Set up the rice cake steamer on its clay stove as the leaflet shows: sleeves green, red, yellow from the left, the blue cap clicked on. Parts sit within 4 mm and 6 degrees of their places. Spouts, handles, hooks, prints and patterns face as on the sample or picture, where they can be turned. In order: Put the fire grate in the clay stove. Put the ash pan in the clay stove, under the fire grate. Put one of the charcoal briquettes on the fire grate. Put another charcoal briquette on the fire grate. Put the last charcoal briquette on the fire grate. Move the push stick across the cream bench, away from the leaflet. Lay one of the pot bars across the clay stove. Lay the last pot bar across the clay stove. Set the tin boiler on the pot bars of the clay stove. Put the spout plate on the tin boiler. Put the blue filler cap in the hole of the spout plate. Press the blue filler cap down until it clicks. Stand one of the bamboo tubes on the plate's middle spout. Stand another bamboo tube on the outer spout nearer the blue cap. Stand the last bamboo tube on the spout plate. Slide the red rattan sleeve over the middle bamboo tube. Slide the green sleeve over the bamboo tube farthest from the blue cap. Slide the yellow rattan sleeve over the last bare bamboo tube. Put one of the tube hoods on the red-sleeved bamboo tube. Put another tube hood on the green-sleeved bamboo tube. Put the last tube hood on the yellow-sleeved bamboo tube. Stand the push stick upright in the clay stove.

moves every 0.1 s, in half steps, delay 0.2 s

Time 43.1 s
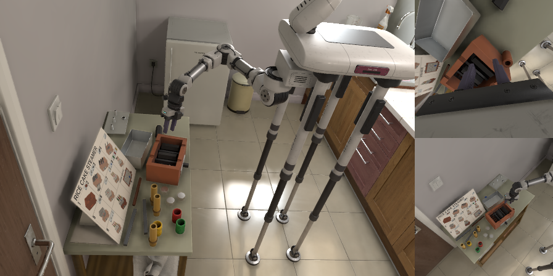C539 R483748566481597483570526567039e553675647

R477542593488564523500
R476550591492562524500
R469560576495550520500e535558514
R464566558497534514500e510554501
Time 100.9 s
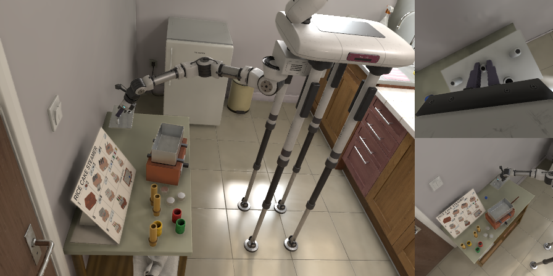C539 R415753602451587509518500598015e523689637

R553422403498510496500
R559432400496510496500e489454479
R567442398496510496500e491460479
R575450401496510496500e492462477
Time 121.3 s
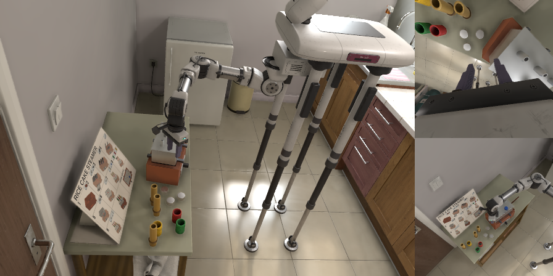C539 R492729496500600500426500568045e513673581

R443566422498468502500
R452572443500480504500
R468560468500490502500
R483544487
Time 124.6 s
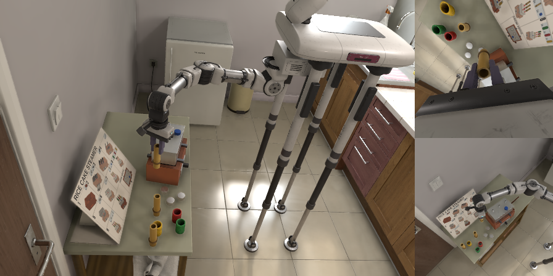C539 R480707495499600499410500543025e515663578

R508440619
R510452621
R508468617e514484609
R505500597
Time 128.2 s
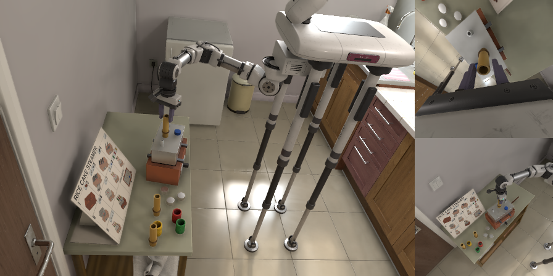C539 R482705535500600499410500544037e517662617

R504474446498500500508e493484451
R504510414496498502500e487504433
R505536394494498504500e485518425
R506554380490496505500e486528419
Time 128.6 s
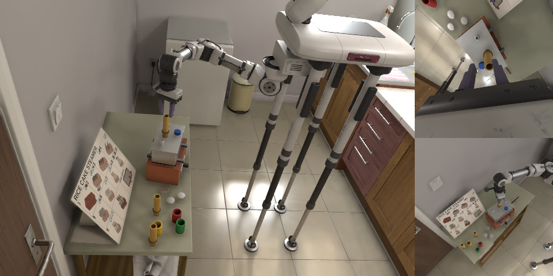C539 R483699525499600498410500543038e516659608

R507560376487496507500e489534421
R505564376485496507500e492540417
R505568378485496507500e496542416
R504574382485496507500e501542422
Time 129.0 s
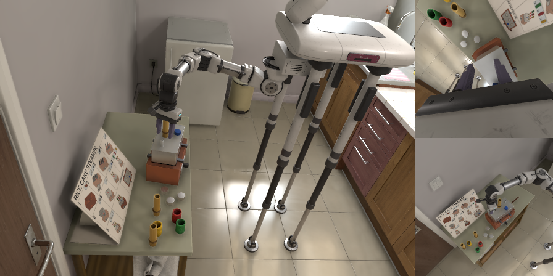C539 R484712497495599489409500541045e513665591

R502580386485496507500e505548422
R499590394485496507500e509554430
R499596406488496505500e513558435
R495598425490496505500e512554443
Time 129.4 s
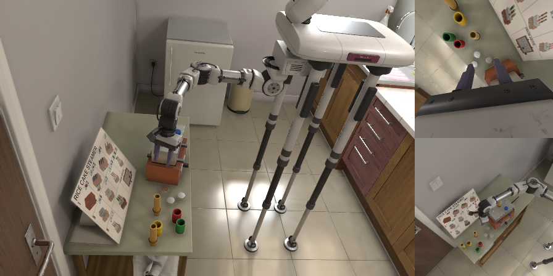C539 R484726476492598481408500539045e514675574

R494590445
R492568467
R495546484
R496522494
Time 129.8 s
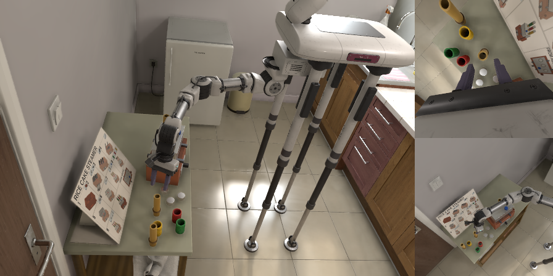C539 R483745464490597476407500537045e517685564

R500508500498500500500
hold
hold
R498510498
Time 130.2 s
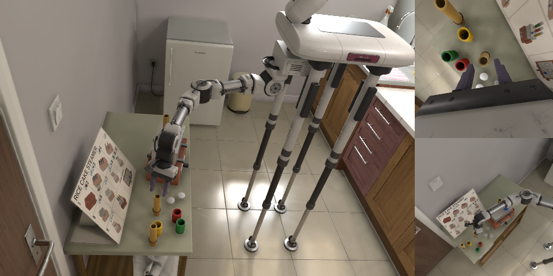C539 R483747463490596475407500537045e517687564

R496520496
R497536492
R497546490
R497544490
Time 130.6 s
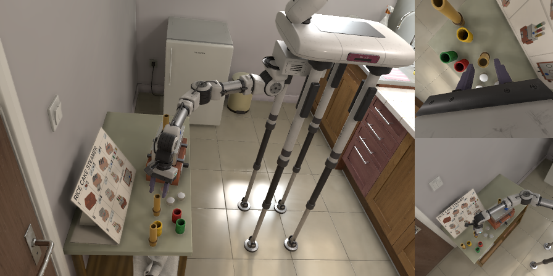C539 R482752462490596475407500537045e518689562

R497532492500500502479
R498516496
hold
hold
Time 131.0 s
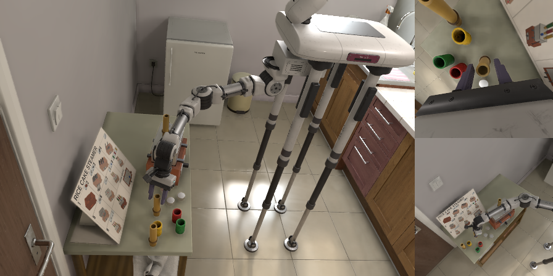C539 R482758461490596475407500537032e519693560

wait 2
R500498500500500500497
R500486502e498486506
R503470508e493480516
R507440517e486464525
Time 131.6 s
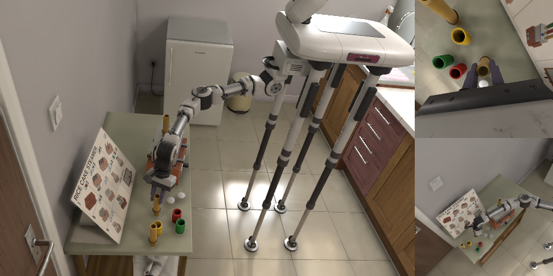C539 R482758461490596475407500537026e519692560

R512418525e483454537
R523398540e478446557
R538394557e479444577
R555406574500502498500e480446591
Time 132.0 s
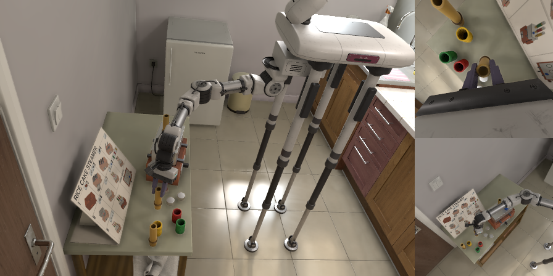C539 R484744465489596475407499537026e516683568

R568422583
R580442592500502498500
R586456596500504498500
R581464602e501472600
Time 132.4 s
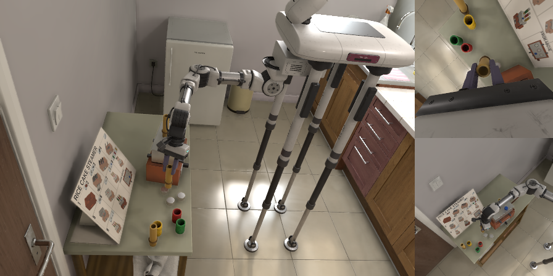C539 R496726480489596475407500538026e513673587

R573464607502504498500e509466605
R550460616
R526456620502504498500
R492448620e530484614
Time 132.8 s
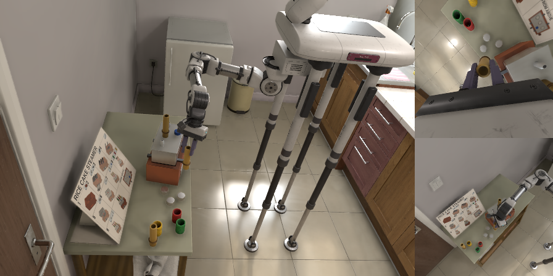C539 R513717504488596476409499540026e514668609

R464444614500504498500e537484609
R437444604
R419446595500502500500
R410450590502502500500
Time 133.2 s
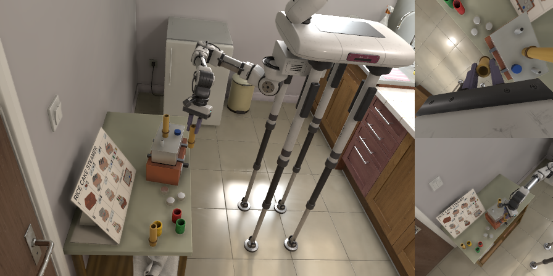C539 R509708525488596476410500543026e521665630

R412456588e527496548
R420472577500502500500e521500538
R433490564e516508529
R457510539e507512515
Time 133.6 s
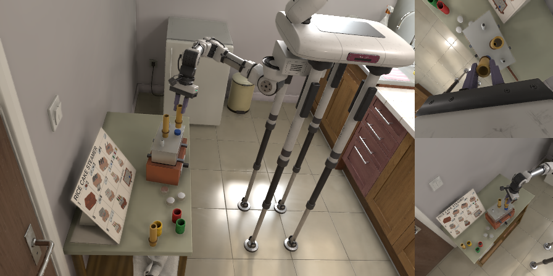C539 R490697545488596476410500544026e527665641

R481522519
R496518504
hold
hold
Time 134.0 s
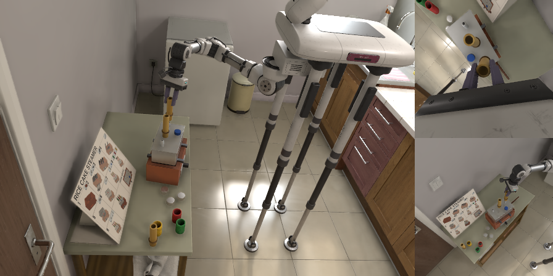C539 R484700551488596476410500544026e528668644

hold
R500504500
R498508500
R498512500
R500514500
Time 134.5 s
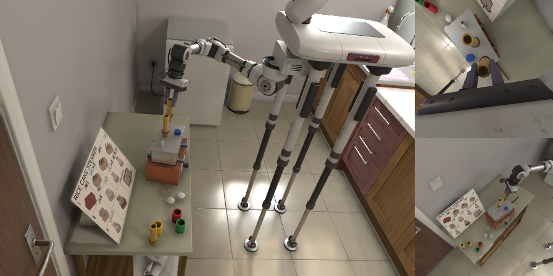C539 R484701551488596476410499544026e528669644

R500514500
R500516500
R500526500
R500536500
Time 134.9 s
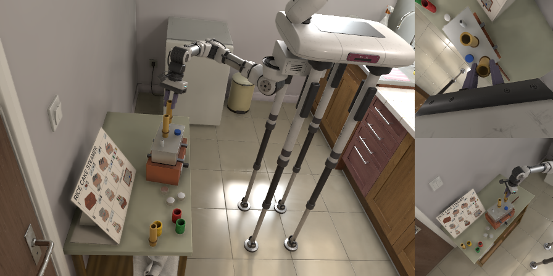C539 R484704551488596476410499544026e528670644

R500532500
R500522500e502506504
R500512502
R500504502500500500511
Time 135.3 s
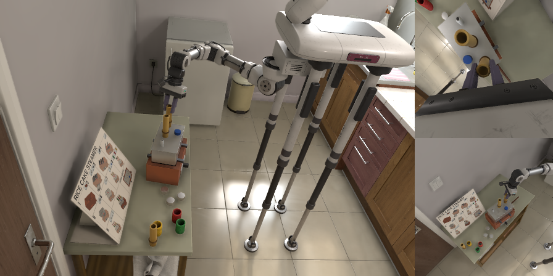C539 R484710551488596476410500544026e528673645

R500500500
hold
hold
hold
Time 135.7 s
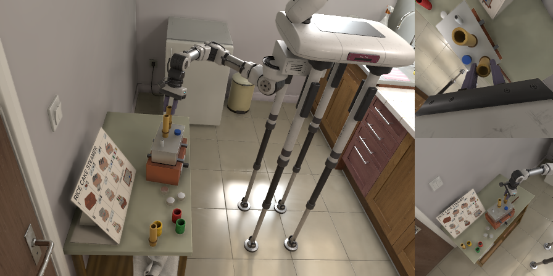C539 R484711551488596476410500544037e528673645

hold
R502488502
R504472506
R507444515
R509426515e510460505
R512426495
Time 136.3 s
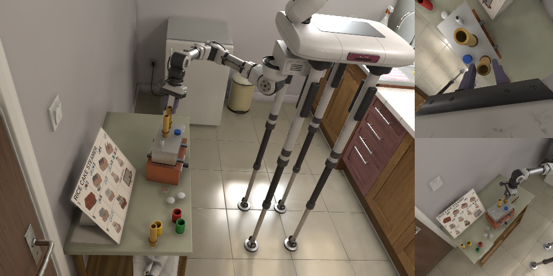C539 R484707552488596476410500544037e529671646

R514442467500502500508
R513472429498502500500
R511500399e463484429
R510524378496504502500e460492417
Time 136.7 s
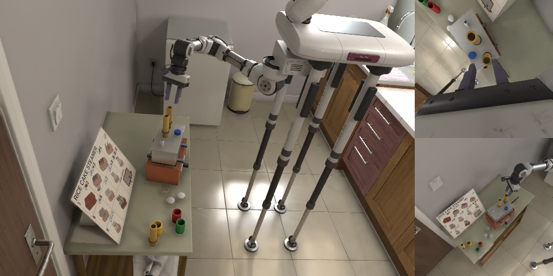C539 R487693549488596476411499545037e527664640

R509536372494506504500e462498413
R509544372492506505500e464510411
R507544374492508505500e468512410
R507546372492508505500e473516404
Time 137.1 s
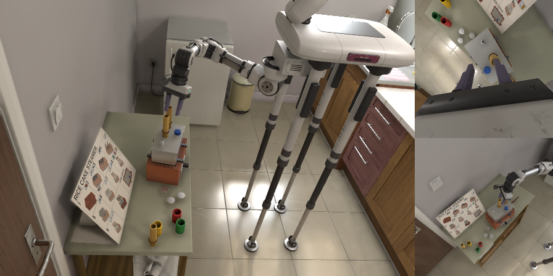C539 R489699521485595473412500548045e518663622

R507546372490508505500e479514402
R507546372490506505500
R507544372490508505500
R507546372492508505500e496524391
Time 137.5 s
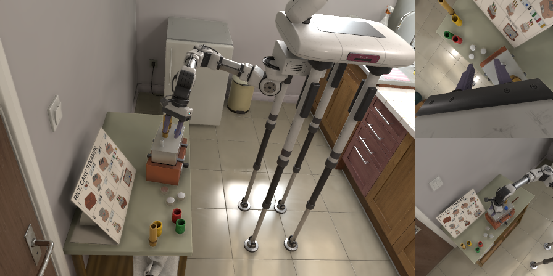C539 R490707498481593469415500552045e514666602

R507546372492508505500e504520392
R505548374491508507500e510524388
R503552376491508507500e518528391
R501558378492506505500e525532394
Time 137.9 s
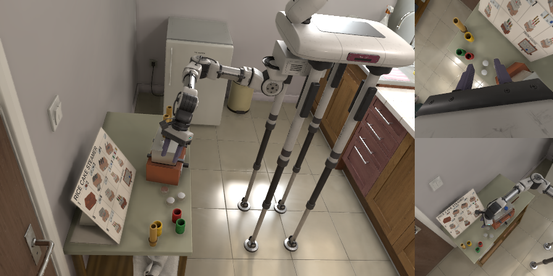C539 R491717469476590465418500557045e514671579

R496564381492506505500e533538394
R490572389494506506500e539546394
R485580397494504506500e547554399
R480582416496504504500e550550409
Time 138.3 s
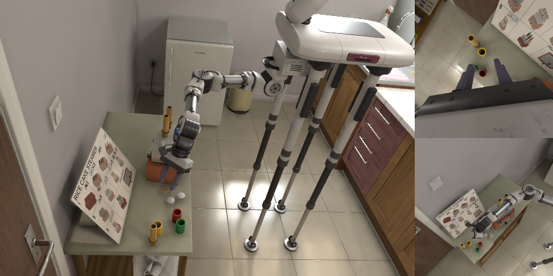C539 R491730444471588462420500561045e520679557

R478580436e551550425
R479558460e540534447
R485540479
R490520493
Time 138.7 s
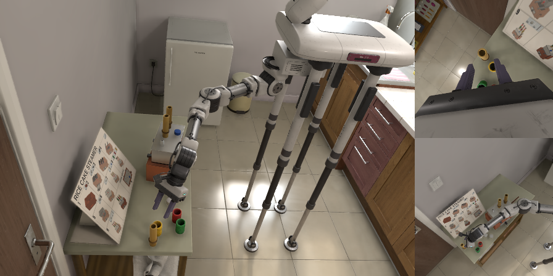C539 R487744431469587461422500562045e530687540

R496508498
hold
hold
R496510498
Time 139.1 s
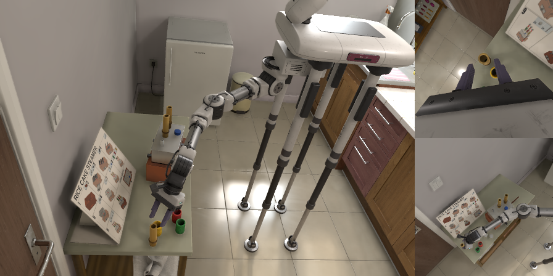C539 R486747429469586460422500562045e532689538

R492520493
R489534485
R487540479
R487540483
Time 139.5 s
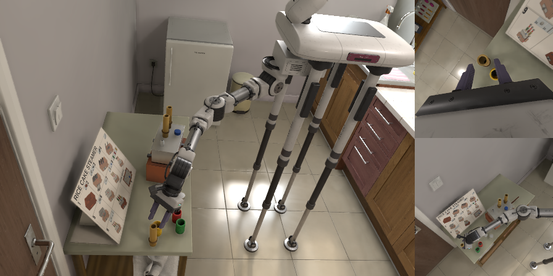C539 R484751428469586460422500562045e535691535

R489528487500500502478
R494514494
R498504498
hold
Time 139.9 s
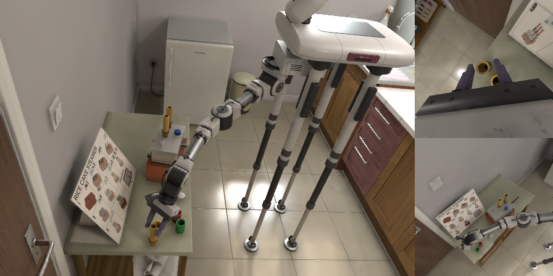C539 R482757425469586460422500562039e543695528

hold
hold
R500498500
R500486500
R500470500
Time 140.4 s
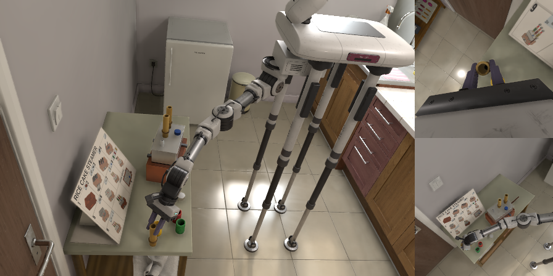C539 R482757425469586460422500562026e542695528

R500438502498498500500
R499412508500494500500
R500394524500482500500e442448558
R501392542500468500500
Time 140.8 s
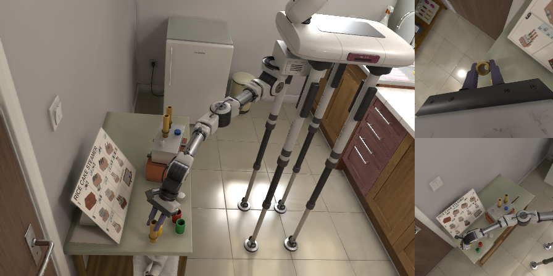C539 R482746426469586459420500561026e537690532

R500402562500452498500
R501416570500440498500
R501432576500432500500
R502444580500430500500
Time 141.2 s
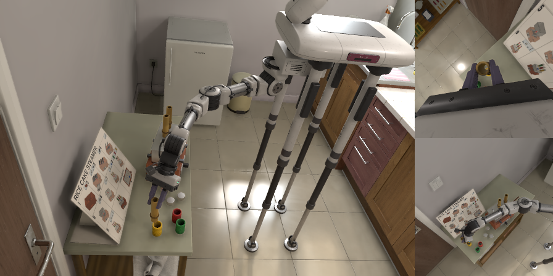C539 R483724439485586451404500528026e524682550

R504452584502428498500
R504456586502428498500
R502460590500428498500
R501464594500428498500
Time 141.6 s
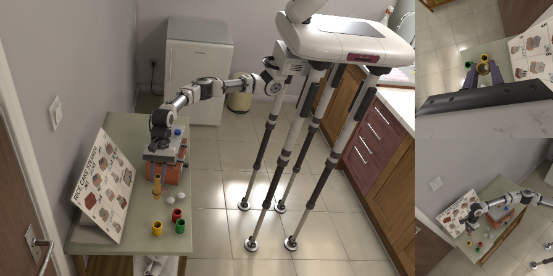C539 R483715454507586450401499485026e517682563

R501466596500428500500
R501466596500428500500e495466518
R499466596500428498500
R499462598502428498500
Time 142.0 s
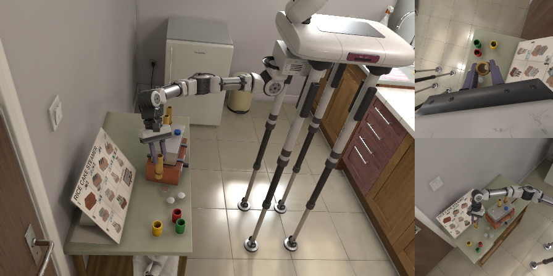C539 R484707473530586459421499439026e515679570

R501464600502428498500
R499464602500430500500e500470506
R496464610500436500500e496460528
R494466614500444500500e495446548
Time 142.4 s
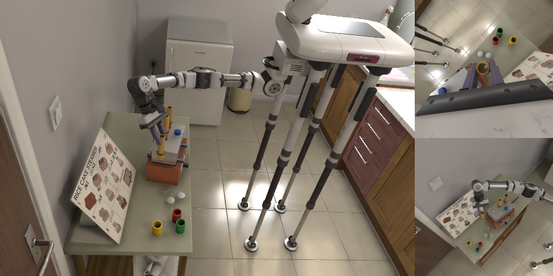C539 R484700493545587479459499409026e515673571

R493482606502460498500e496456560
R494502588502476498500e494474562
R496520552e495492546
R496526522e500492528
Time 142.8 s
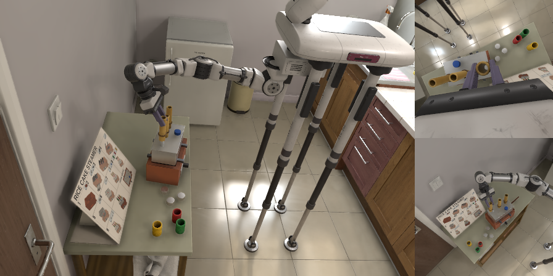C539 R483696514549587493488499401026e514665583

R500518504
R500508502500500500500
hold
R500500500
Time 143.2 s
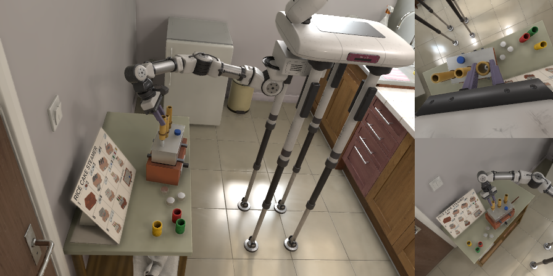C539 R482700517549587494489499401026e514664586

hold
R500504500
R498508500498500500500
R498512500
R498512500
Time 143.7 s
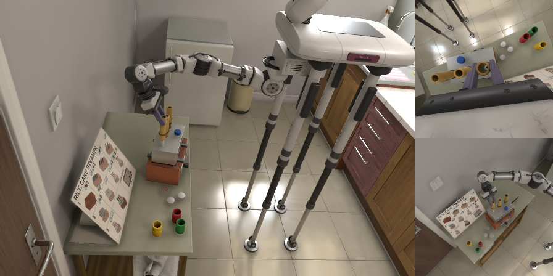C539 R482700517549587494489499401026e514665587

R500514500
R500516500
R500526500
R500534502
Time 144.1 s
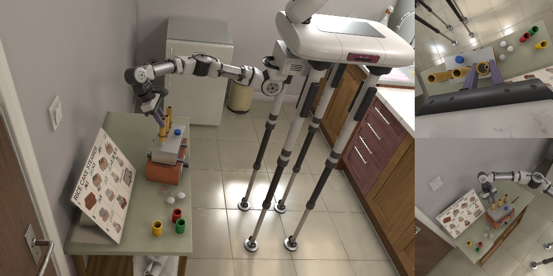C539 R482703517550587493489498401026e513666587

R500532502
R500522500
hold
R500504500500500498511
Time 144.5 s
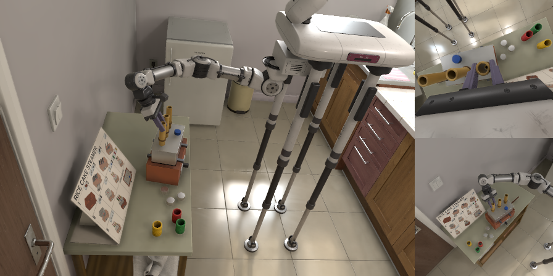C539 R482709518550587493489498401026e513670588

hold
R500502500500500500500
hold
hold
